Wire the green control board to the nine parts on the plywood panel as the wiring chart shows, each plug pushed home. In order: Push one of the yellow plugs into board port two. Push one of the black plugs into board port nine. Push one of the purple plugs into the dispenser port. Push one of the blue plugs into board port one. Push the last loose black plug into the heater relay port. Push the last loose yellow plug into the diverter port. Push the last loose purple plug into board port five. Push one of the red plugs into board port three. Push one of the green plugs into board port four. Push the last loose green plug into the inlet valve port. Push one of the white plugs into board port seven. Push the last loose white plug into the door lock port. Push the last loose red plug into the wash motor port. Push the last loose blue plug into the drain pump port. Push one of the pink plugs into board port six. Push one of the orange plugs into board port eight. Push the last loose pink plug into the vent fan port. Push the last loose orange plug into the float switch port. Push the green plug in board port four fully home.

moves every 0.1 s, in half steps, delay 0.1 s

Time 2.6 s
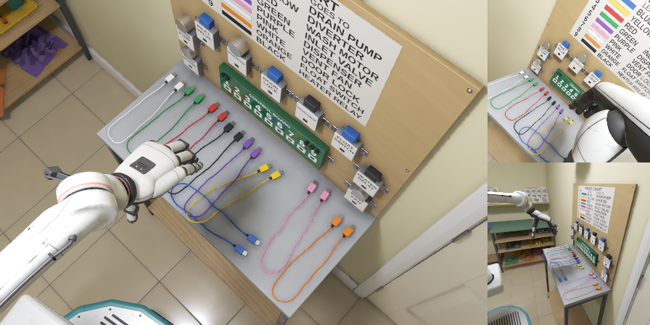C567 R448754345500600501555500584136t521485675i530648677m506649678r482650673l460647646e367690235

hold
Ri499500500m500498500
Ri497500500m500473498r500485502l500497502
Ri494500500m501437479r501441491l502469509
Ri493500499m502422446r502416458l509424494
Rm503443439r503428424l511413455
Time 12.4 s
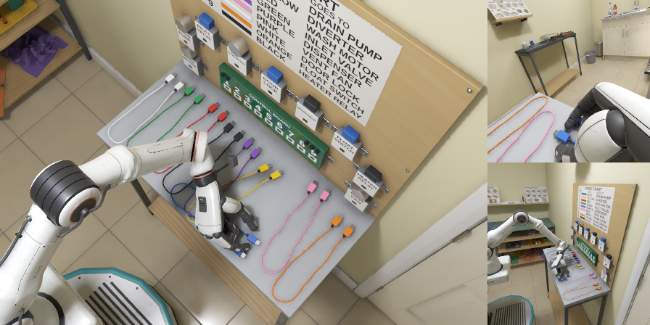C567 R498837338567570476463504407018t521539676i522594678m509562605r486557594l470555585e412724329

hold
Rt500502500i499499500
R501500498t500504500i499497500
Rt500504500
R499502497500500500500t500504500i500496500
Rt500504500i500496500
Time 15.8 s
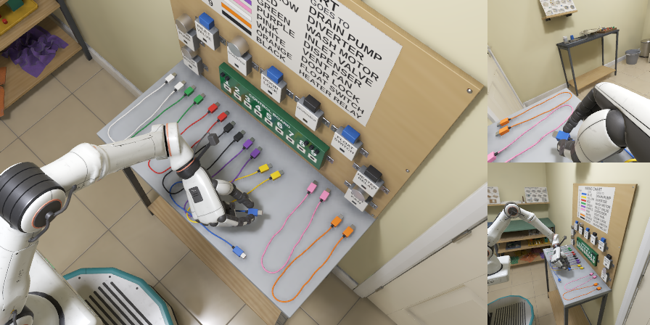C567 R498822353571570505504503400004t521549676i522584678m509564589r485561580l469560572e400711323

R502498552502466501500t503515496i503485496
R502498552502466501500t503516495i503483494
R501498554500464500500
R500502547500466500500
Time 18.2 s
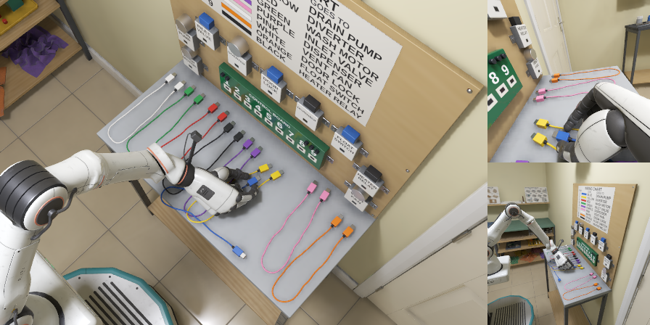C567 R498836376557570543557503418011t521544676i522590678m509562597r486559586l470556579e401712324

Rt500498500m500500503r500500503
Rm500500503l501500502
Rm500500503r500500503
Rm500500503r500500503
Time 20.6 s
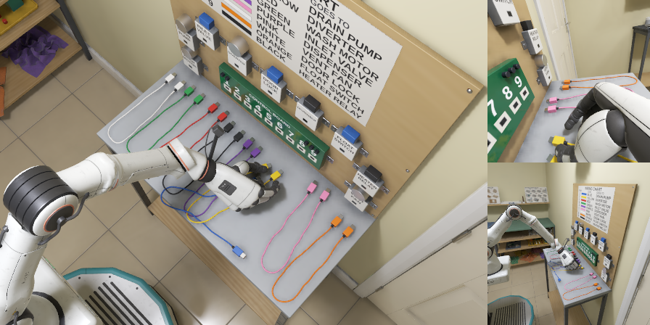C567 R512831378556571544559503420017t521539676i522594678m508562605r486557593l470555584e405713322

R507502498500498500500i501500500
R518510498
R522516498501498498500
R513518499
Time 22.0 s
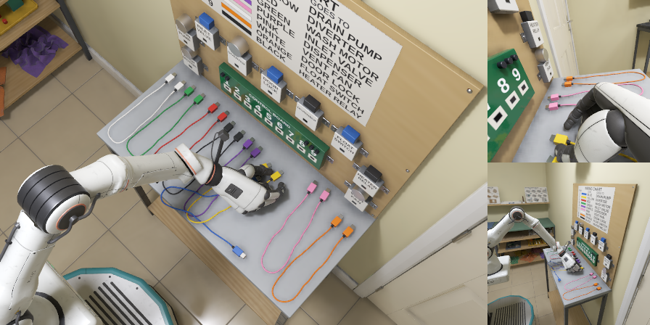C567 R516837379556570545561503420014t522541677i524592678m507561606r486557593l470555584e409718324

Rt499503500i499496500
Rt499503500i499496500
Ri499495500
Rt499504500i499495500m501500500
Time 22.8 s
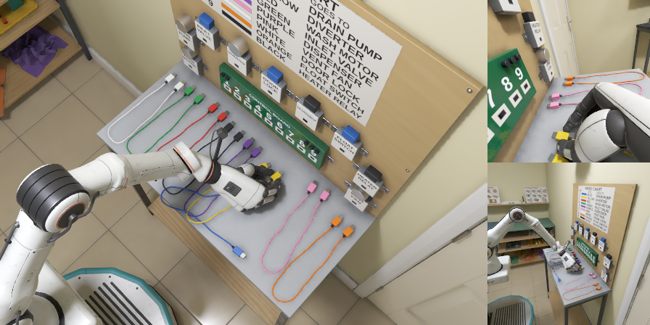C567 R515837380556570545560503420004t521548677i522584679m509562605r486557593l470555584e409718325

Rt501513496i502486495m500499495r500500496l501500496
Rt501514495i502485495r500500496l501501496
Rt500515495i502485495m500500495r500500496l501501496
R499502497m500500495r500500496l501501496
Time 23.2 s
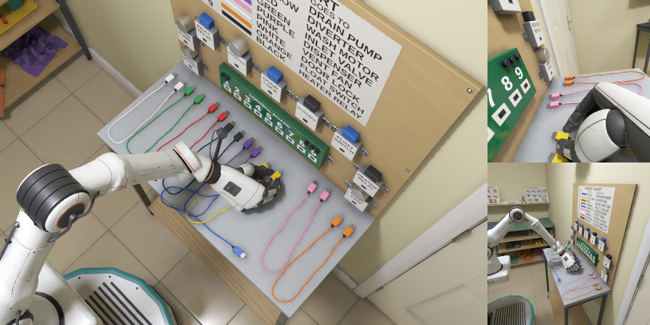C567 R515837380556570545561503420002t522549676i522583678m509561600r486557589l470556580e409718325

Rr500501496
Rm500500496r500501496l500501497
Rm500500496r500501496l500501497
R496490494t501518495i503482494m500500496r499501496l500501497
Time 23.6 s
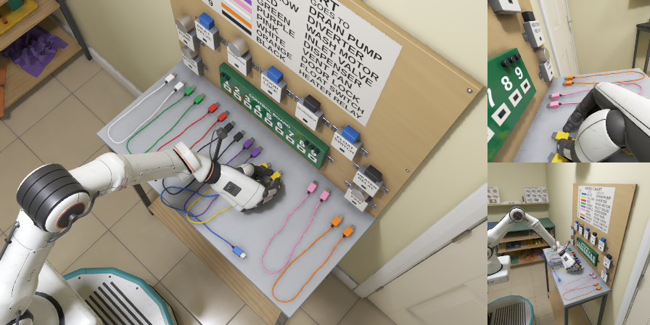C567 R515837380556570545561503420002t522549676i523583678m509562596r486558585l470557576e409718325

R488470487t501518494m500500496r499501496l500501497
R481440487500498500500t501516495i502484495m500501496r499501497
R476420489500494500500t502514496i502486495r500502498l500501498
R464414504500492500500t502515495i502484494m500502498l500501499
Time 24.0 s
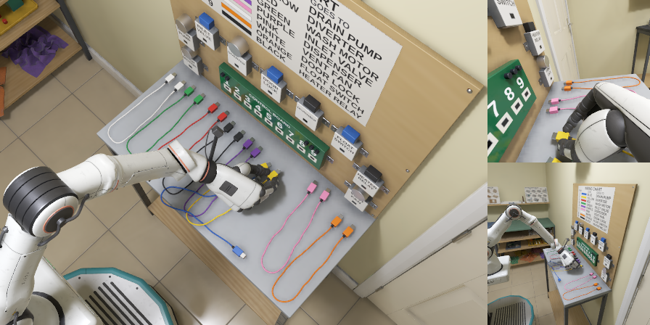C567 R511826378555570546562503422002t521550676i522583678m509563590r486559580l469559573e403710319

R450422526497492501500t502517495i503482494r500502499
R436438551498490499500t502518494i503481493m500501499
R427466569498490499500
R424484578498492499500
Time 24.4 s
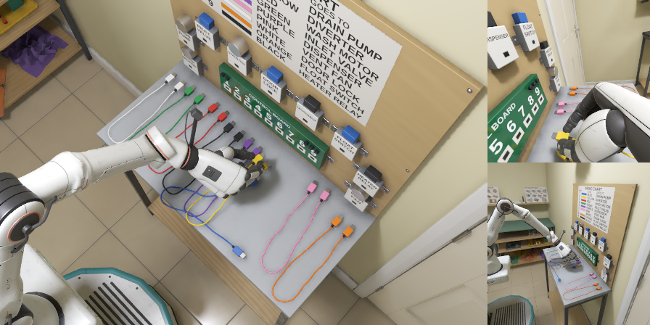C567 R500813385552570549567502426003t521550676i522583678m509564589r486561579l469560572e395703315

R424490583500492500500
R426490584500490500500
R428490584500490500500
R448492587500492500500
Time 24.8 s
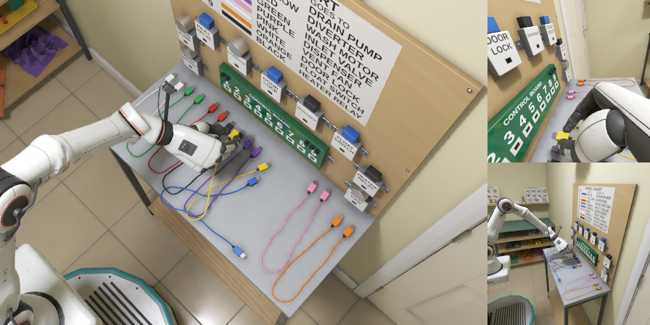C567 R484811403550571551571501430003t521550676i522583678m509564589r486561579l469560572e388704321

R482496594500494500500
R509498580
R520498554
R519496530
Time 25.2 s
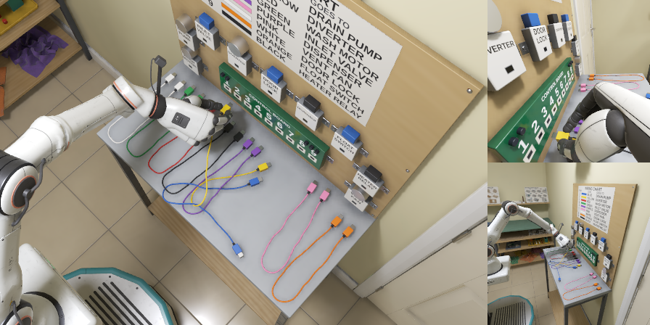C567 R481811422548571551573500431003t521550676i522583678m509564589r486561579l469560572e387710330

hold
Rt503515495i503484495
Rt503514496i502486496
Rt502508498i501492498m500500499r499501499
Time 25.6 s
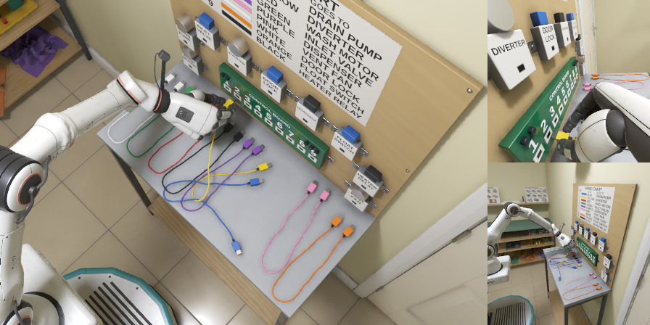C567 R482811425548571552573501432003t521550676i523583678m509564589r486561579l469560572e389712332

hold
hold
hold
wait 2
R503498503500504500500t502509498i502490497m500500501
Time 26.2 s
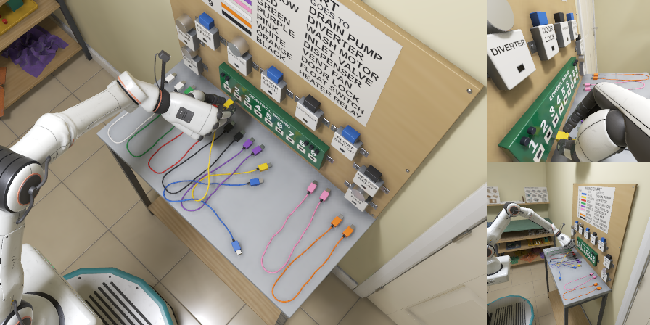C567 R482811425548571552573501432004t521549676i522584679m509564588r485561579l469560572e389712332

R505498508499508502500t502510497i502489496
R508500512499506502500
R509498510
R507498503i501489497
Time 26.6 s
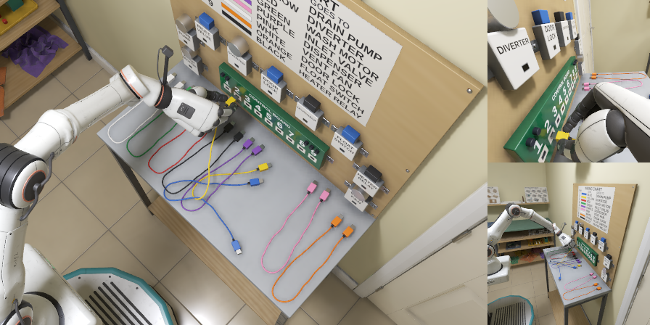C567 R484811427549571550571501429003t522549676i523583678m509564589r485561579l469560572e389715335

hold
Rt502512497i502488497
Rt502511497i502489496
hold
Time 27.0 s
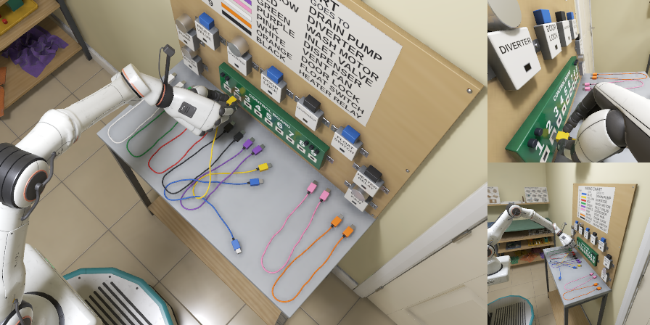C567 R484811427549571550571501429003t521549676i523584679m509564589r485561579l469560572e390715335

Rt502513497i502486496
Rt502510497i501489497
hold
Rt503511497i502487496
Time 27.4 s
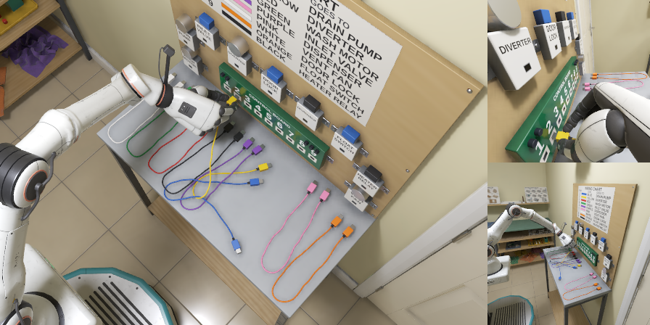C567 R484811427549571550571501429003t521550676i522584679m509564589r485561579l469560572e390715335

Rt502510497i502489496
hold
R502498501t502514496i502485495
R506498507504502501500t502510497i501489497m500500499
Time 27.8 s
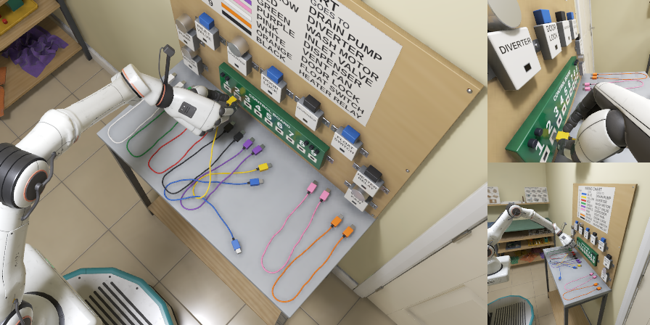C567 R485811427549571550571501429003t521550676i522583678m509564589r485561579l469560572e390715335

R508500507504504501500t503513496i502487496
R507500505t504515496i503484495
R503500503502502501500t504517495i503481494
Rt504519494i503479493
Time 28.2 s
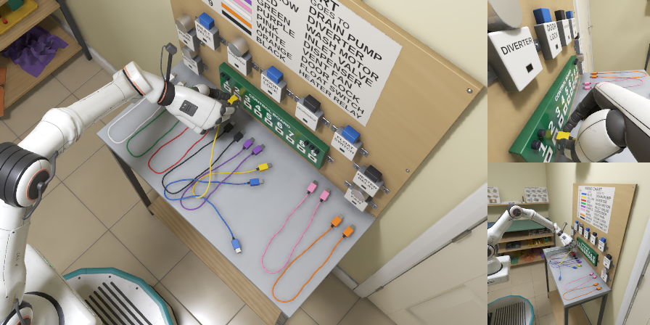C567 R485811428550571550569503428002t521550676i523584678m510564588r485561579l469560572e390717336

R503500503504502501500t505521493i504477491
R506502507505504504500t504522493i504476491
R508502512506506507500
R510502514506508507500t505522492
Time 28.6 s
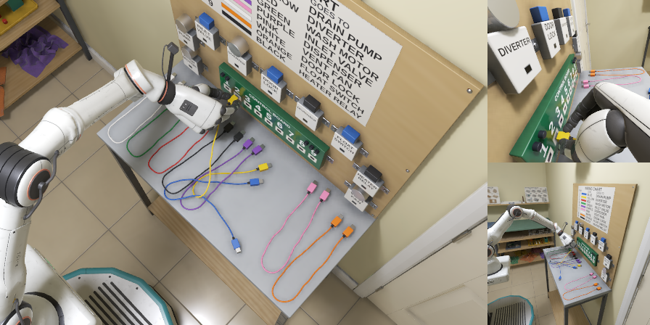C567 R486811429549571550567506426002t520550676i522583678m510564588r485561579l469560572e391717336

R510502514505506504500
R508502514t504522493
R506502513502500501500
hold
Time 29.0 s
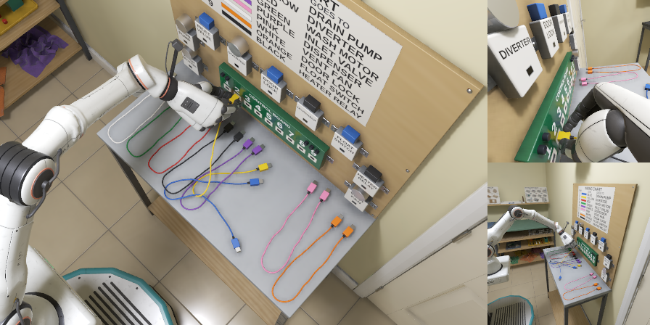C567 R486811430550571550564509424001t518552675i522584678m510564588r485561579l469560572e392719338

hold
R501500503t504515495i503481493
R498498495500500500500t501505498i501493498
Rt500499500i500501500
R498496495
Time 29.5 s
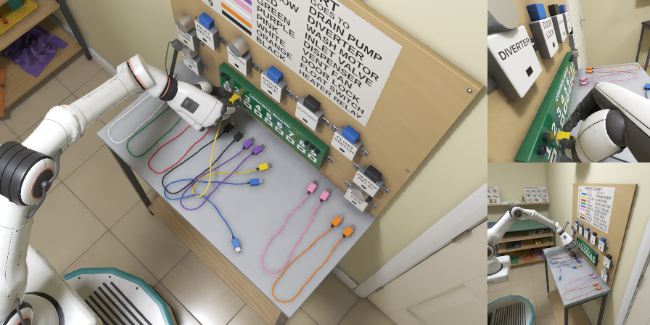C567 R486811430550571550564509424002t519551675i522585678m510564588r485561579l469560572e391718337

R490486486t500499500i500502500
R486478474500496500500t500498500i500502500
R497480452500488500500t500494500i499506499m500499502r500499502l500499502
R513496430499482497500t502493501m500496506
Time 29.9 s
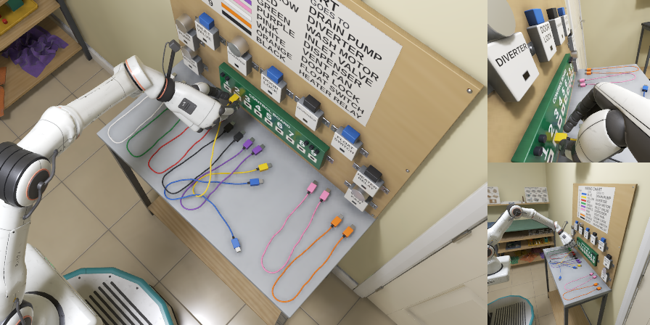C567 R484808426549571551566509425006t518549675i522588679m510564588r485561579l469560572e390712332

R527518416497474497500t502494501m499499508r500497509l501497507
R531540418497468497500t502496501i500501500m500497508r500498506l502496506
R527560433499470497500m499501510r501497506l501498507
R520572448499474497500t501499500m500500508r501498505l501499506
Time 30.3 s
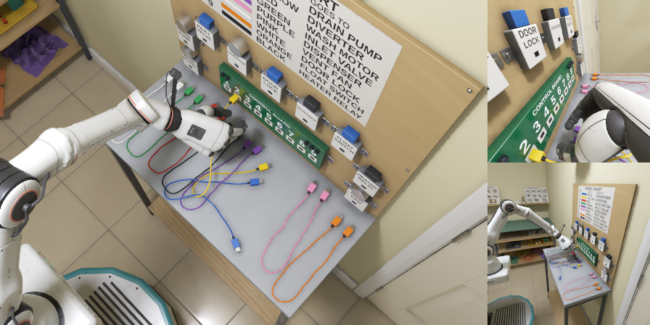C567 R489812412541571558578506438014t520542676i521593678m509561596r486558586l469556578e391706322

R507578470499478497500t501499500m500502505l500501504
R491580490499482497500m500501503r500500503l501500503
R471562510501490498500r499501502
R450526531r499501502
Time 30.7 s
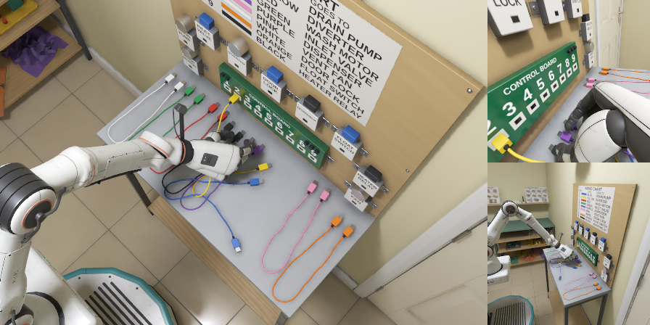C567 R490829406531571563588504453015t521541677i522593678m509562604r486556591l469556584e398709322

R449498541500500500500r500501502
R462488539
R481488529r500500501
hold
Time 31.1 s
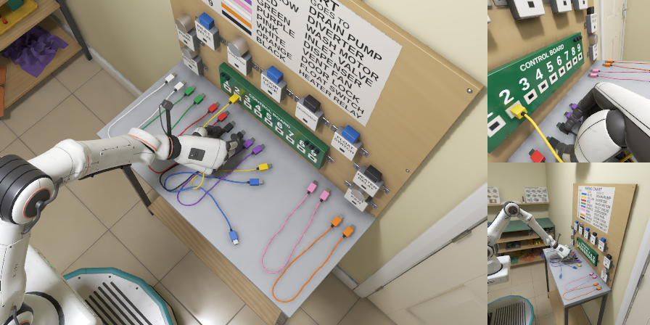C567 R480831414531571564589504454015t521541677i522593678m509562605r486557594l470556585e394711327

R499498502
hold
hold
hold
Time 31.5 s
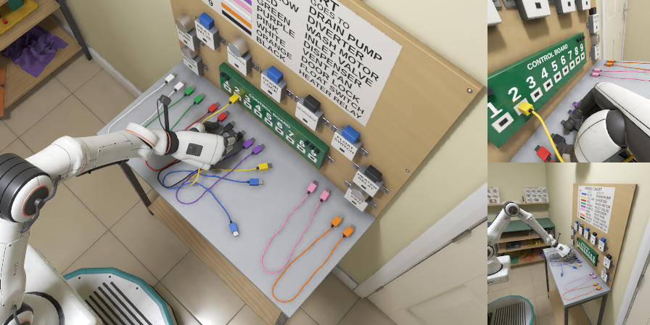C567 R480831415530571564589504454015t521541677i522593678m509562605r486557594l470556585e394711327

hold
hold
hold
R505506510501508498500
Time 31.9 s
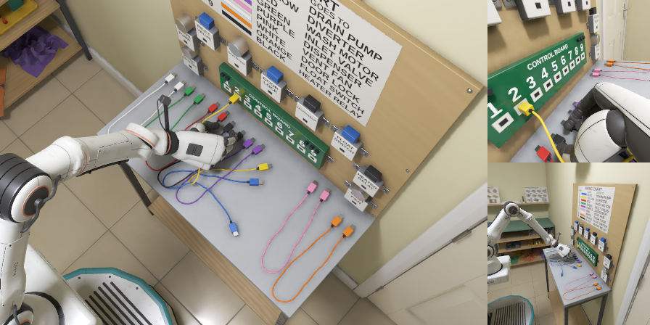C567 R480831415530571564589504454015t521541677i522593678m509562605r486557594l470556585e394711327

R508514520501516498500
R504518517500514500500
R500516506500508500500
R501516498
